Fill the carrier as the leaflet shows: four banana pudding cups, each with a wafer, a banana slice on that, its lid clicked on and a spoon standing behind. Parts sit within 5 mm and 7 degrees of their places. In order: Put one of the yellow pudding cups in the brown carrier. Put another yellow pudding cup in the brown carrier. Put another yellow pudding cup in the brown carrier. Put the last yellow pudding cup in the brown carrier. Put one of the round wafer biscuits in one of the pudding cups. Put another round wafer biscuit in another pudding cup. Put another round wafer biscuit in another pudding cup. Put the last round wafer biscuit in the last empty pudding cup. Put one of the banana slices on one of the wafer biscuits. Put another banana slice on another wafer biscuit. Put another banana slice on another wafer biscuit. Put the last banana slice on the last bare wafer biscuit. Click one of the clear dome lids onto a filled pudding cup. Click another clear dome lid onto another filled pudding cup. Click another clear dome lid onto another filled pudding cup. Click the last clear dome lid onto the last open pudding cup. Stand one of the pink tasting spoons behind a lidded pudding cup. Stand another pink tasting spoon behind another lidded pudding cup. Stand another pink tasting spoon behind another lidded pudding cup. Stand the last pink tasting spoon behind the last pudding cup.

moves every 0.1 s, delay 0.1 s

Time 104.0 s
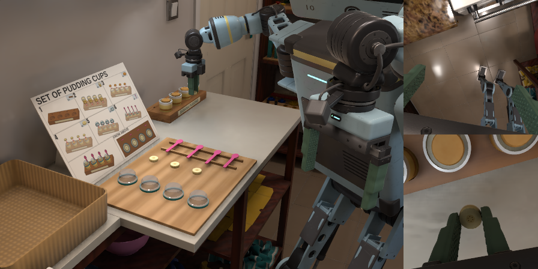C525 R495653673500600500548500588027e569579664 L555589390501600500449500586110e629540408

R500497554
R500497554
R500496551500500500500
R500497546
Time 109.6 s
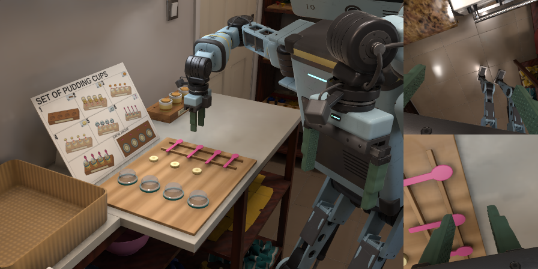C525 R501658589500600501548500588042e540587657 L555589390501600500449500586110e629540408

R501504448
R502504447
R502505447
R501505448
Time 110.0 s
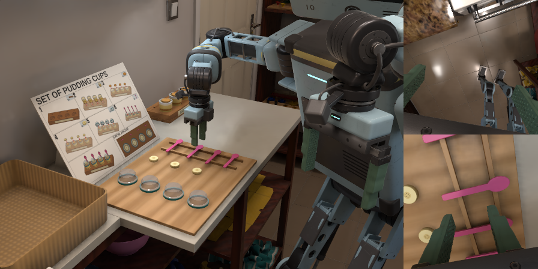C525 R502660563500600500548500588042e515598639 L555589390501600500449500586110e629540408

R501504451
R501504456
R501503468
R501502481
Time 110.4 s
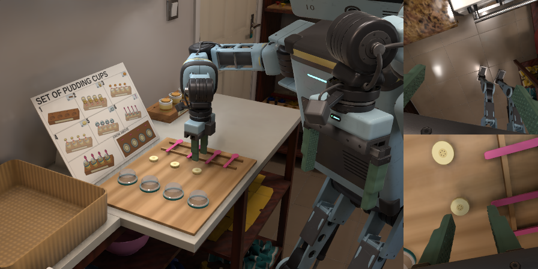C525 R503662545500600501548499588042e504605622 L555589390501600500449500586110e629540408

R500501491
R500500498
hold
hold
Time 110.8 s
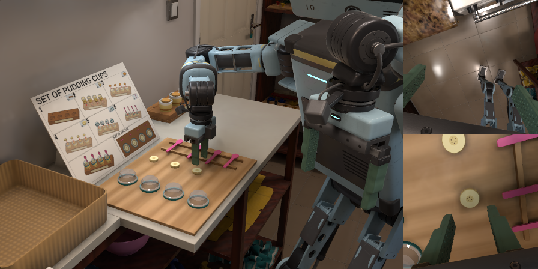C525 R503662543500600500548500588042e503606620 L555589390501600500449500586110e629540408

R498505501
R496510503
R496518504
R496523504
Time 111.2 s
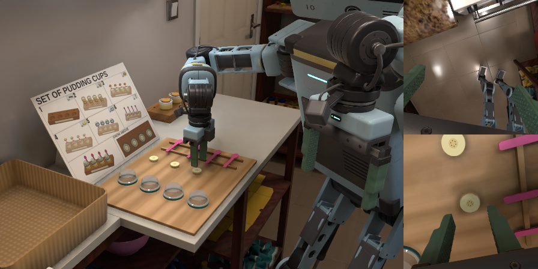C525 R502665543500600500548500588042e503607620 L555589390501600500449500586110e629540408

R498520502
R499513500
R500507500
hold
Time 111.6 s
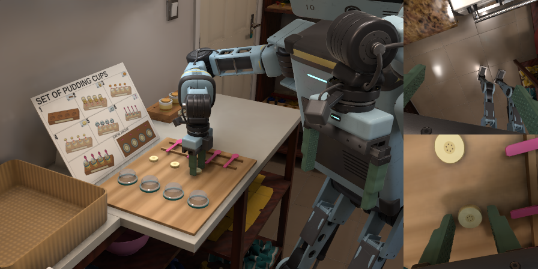C525 R501673544500600500548500588042e504610621 L555589390501600500449500586110e629540408

hold
R500500500500500500486
hold
hold
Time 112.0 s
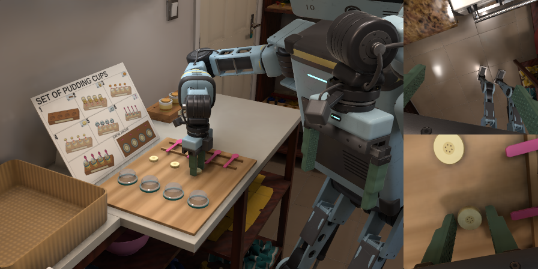C525 R501673544500600500548500588031e504610621 L555589390501600500449500586110e629540408

R500500500500500500497
hold
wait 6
R500493501
R500486503
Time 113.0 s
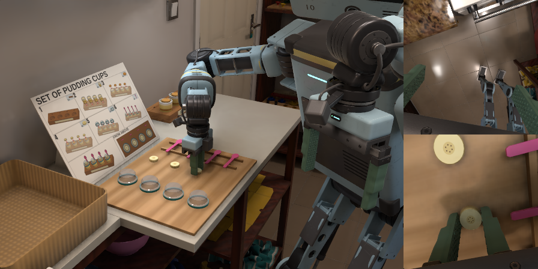C525 R501673544500600500548500588027e504610621 L555589390501600500449500586110e629540408

R499478513
R498473525
R496479539
R496489549
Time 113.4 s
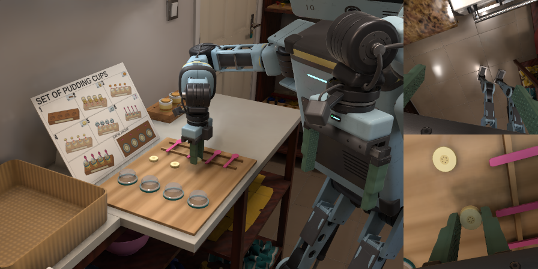C525 R501664550500600500548500588027e507605627 L555589390501600500449500586110e629540408

R496495553
R496495553
R496495553
R496495554
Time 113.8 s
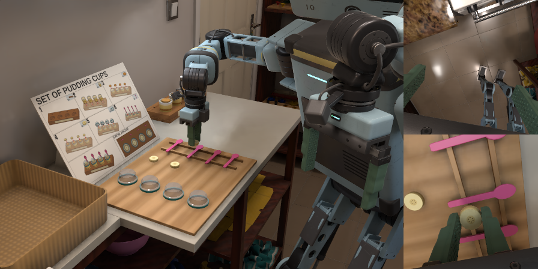C525 R498660572500600500548500588027e522596645 L555589390501600500449500586110e629540408

R496496554
R496496553e540482519
R496495553e538485515
R496495553501500500500e535486512
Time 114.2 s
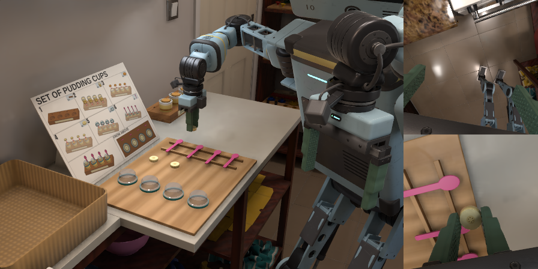C525 R496659595500600500548500588027e540586657 L555589390501600500449500586110e629540408

R496495554e532486509
R496496553e528489506
R496495553e524491504
R495495553e521493503
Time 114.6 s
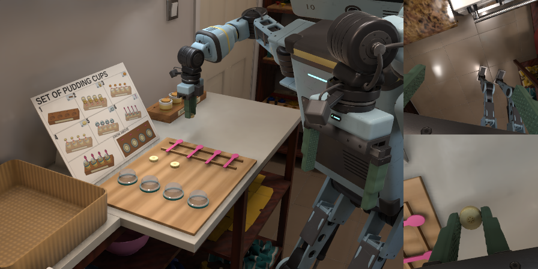C525 R493657619500600500548500588027e554580661 L555589390501600500449500586110e629540408

R495495553500500500500e517495502
R496495553e512496501
R496495553e509498501
R496495553e505500501
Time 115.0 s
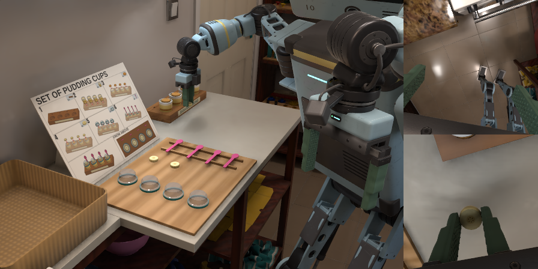C525 R491654642500600499548501588027e562578663 L555589390501600500449500586110e629540408

R496495553e501503501
R496495553
R496496553
R496496552501500499500
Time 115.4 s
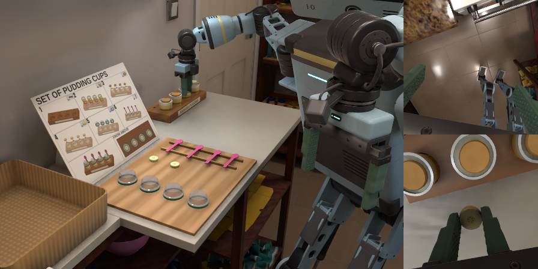C525 R488652665500600499548501588027e563578663 L555589390501600500449500586110e629540408

R496496549
R496496545
R498497533
R498498520
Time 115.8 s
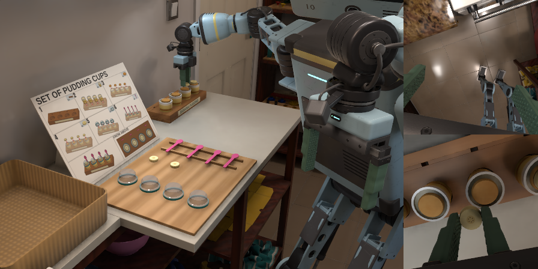C525 R486651687500600500548500588027e558580662 L555589390501600500449500586110e629540408

R499499509
hold
hold
hold
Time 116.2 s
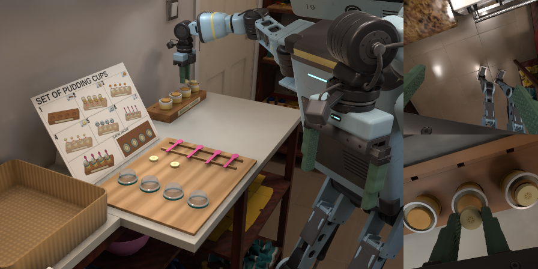C525 R485650692500600500548500588027e555581662 L555589390501600500449500586110e629540408

R500504500
R500508499
R500511499
R500512499
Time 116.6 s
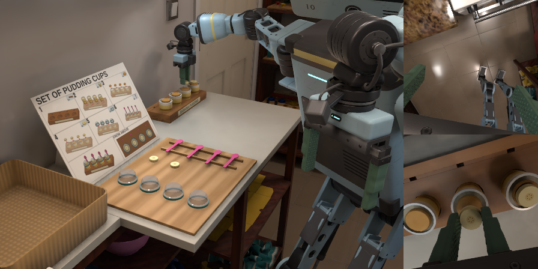C525 R485652692500600500548499588027e555582662 L555589390501600500449500586110e629540408

R500510500
R500507500
hold
R500501500
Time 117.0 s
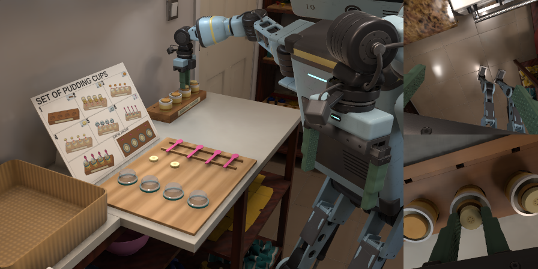C525 R485656692500600500548500588027e554583662 L555589390501600500449500586110e629540408

hold
hold
R500500500500500500511
hold
hold
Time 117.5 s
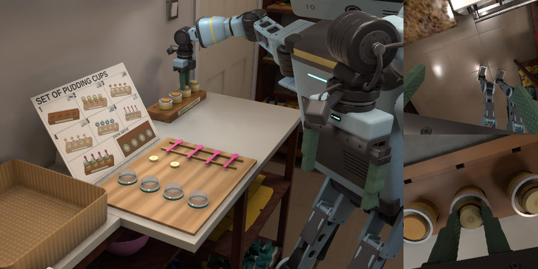C525 R485656692500600500548500588035e554583662 L555589390501600500449500586110e629540408

hold
R500499500
R500493500
R500486497500500500504
R500483488
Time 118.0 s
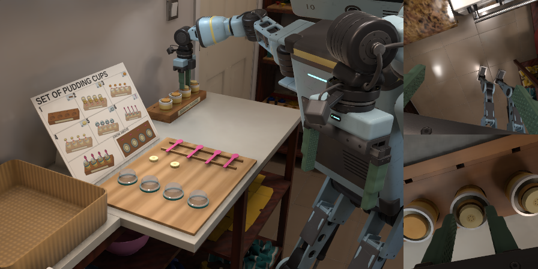C525 R485655692500600500548500588038e554582662 L555589390501600500449500586110e629540408

R499484476e511496502
R498492461
R498501451
R499505446
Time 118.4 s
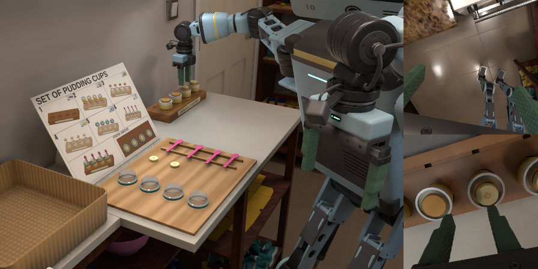C525 R485649682500600501548499588042e559580662 L555589390501600500449500586110e629540408

R499506445
R498506445
R498506445
R498506445e492504499
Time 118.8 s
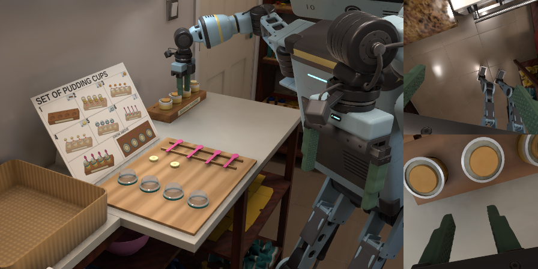C525 R485652655500600501548499588042e559578662 L555589390501600500449500586110e629540408

R498506445499500501500e489506499
R498506446e485506498
R499505446e480507496
R499506445
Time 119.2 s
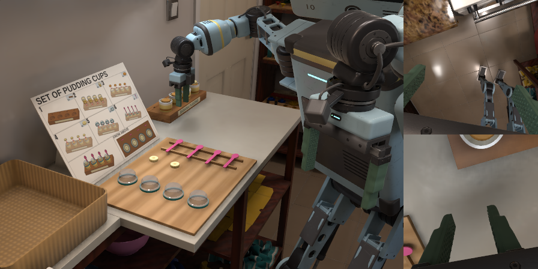C525 R485654634499600500548500588042e555580662 L555589390501600500449500586110e629540408

R498506445
R498506446
R499506446
R498506445
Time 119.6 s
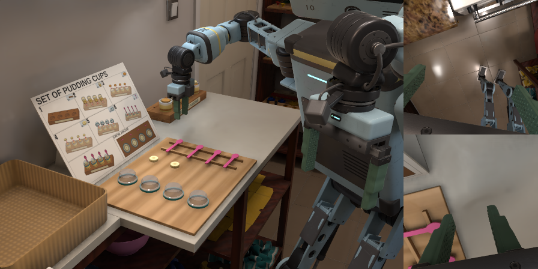C525 R486656610500600500548500588042e543584658 L555589390501600500449500586110e629540408

R498506445
R498506445
R499506445
R499505445
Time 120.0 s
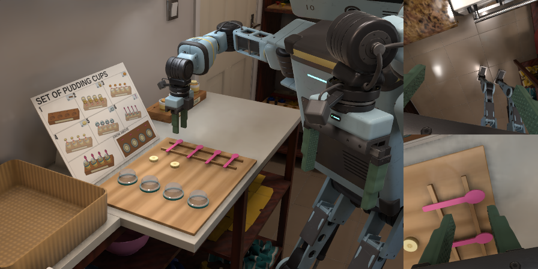C525 R486659586500600500548500588042e527592650 L555589390501600500449500586110e629540408

R498505446e464518467
R498505449
R498505454
R500504466
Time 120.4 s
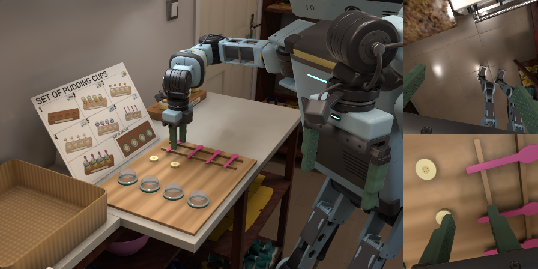C525 R486661562500600501548499588042e512601635 L555589390501600500449500586110e629540408

R500502479
R500501490
hold
hold
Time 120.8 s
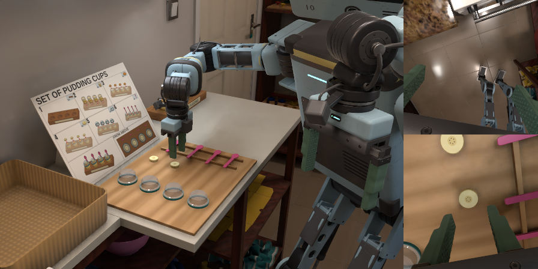C525 R486662552500600501548499588042e506604626 L555589390501600500449500586110e629540408

hold
R498504502
R495510503
R495518503
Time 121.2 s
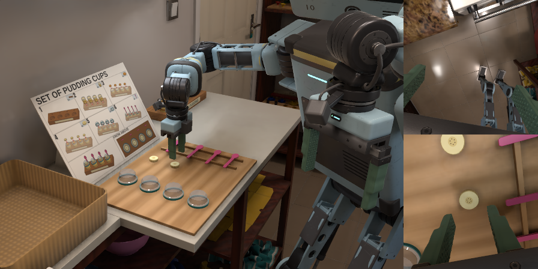C525 R485663552500600501548499588042e506605626 L555589390501600500449500586110e629540408

R496523502
R497520502
R499514501
R500507500
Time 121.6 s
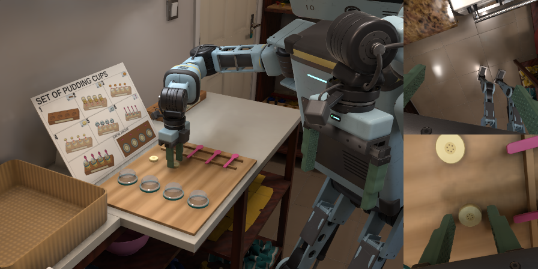C525 R483672553500600501548499588042e507607626 L555589390501600500449500586110e629540408

hold
hold
R500500500500500500486
hold
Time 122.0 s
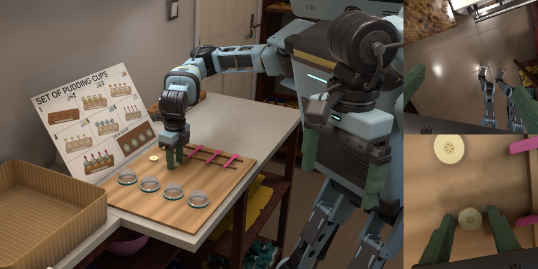C525 R484673553500600500548499588039e507608626 L555589390501600500449500586110e629540408

hold
R500500500500500500497
hold
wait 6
R500494501
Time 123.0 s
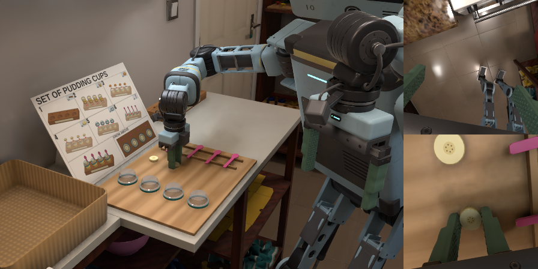C525 R483673553500600500548499588027e507608626 L555589390501600500449500586110e629540408

R500486503
R499477512
R499473523
R499479537
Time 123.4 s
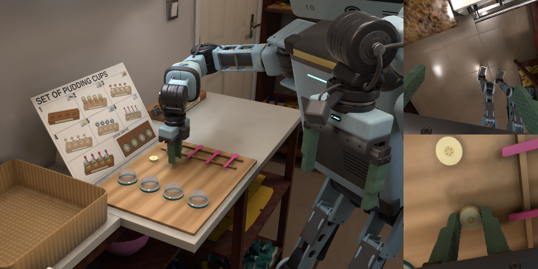C525 R483667555500600500548500588027e508605628 L555589390501600500449500586110e629540408

R498488547
R498493552
R498493552
R499494552
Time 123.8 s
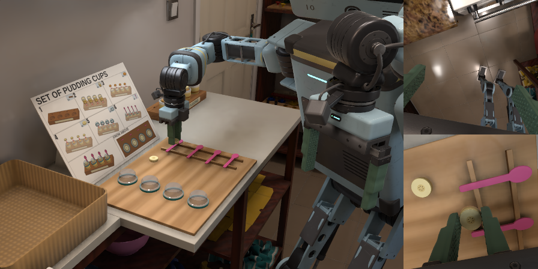C525 R482661574500600500548500588027e518598642 L555589390501600500449500586110e629540408

R499494552
R498494552
R498494552
R499494551e529487514
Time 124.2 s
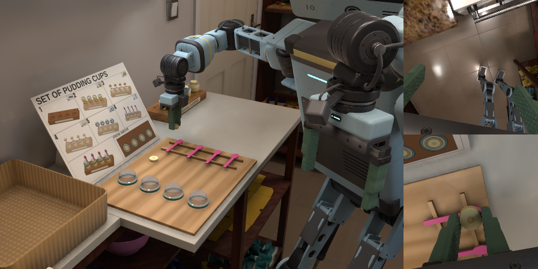C525 R481658597500600500548500588027e532589653 L555589390501600500449500586110e629540408

R499494551
R498494552
R498494552
R498493552
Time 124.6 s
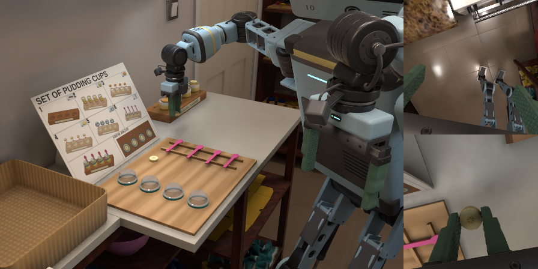C525 R479655620500600500548500588027e544583658 L555589390501600500449500586110e629540408

R498493552
R499494551e511497503
R499494551e509501503
R498494552
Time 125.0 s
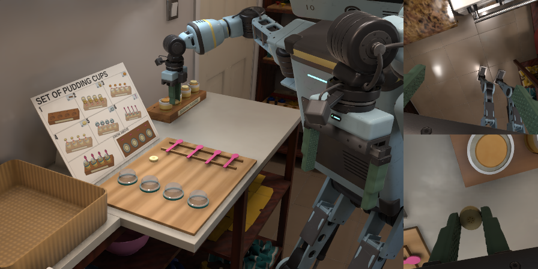C525 R478653642500600500548500588027e551580660 L555589390501600500449500586110e629540408

R498495552501500499500
R499497548
R498498542
R499499531
